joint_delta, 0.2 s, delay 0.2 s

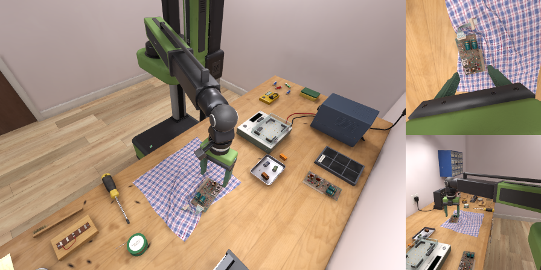R joints -68 226 -3 -88 -123, 343 695 60, 6 1 -100, 19 -98 0, 79. Torso joints 576. Camera 654 931 646, -51 -49 -70, -71 70 3

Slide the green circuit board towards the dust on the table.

R500499495501499500
